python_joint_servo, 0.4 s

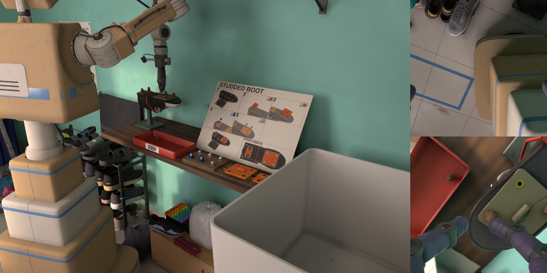R joints 130 39 -125 103 -74 26 139, 395 -321 974, -1 1 -100, 98 18 -1, 20, tips 0 -19 146, 0 18 147. L joints 3 16 -35 120 34 -115 94, 273 218 727, 0 0 -100, 0 -100 0, 126, tips 0 75 146, 0 -74 147. Torso joints 460. Base. Camera -911 -860 1269, 91 24 -35, 26 -97 0
right.servo_j([2.269, 0.677, -2.179, 1.805, -1.300, 0.460, 2.420])
right.gripper.move(0.020)
right.move_thumb(0.000, -0.019, 0.146)
right.move_index(0.000, 0.018, 0.147)
left.servo_j([0.046, 0.280, -0.604, 2.091, 0.588, -2.007, 1.647])
left.gripper.move(0.126)
left.move_thumb(0.000, 0.075, 0.146)
left.move_index(0.000, -0.074, 0.147)
torso.move(0.460)
base.move(0.000, 0.000, 0.000)

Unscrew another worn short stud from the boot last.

right.servo_j([2.167, 0.660, -2.189, 1.730, -1.255, 0.389, 2.484])
left.servo_j([0.043, 0.281, -0.604, 2.093, 0.588, -2.006, 1.648])
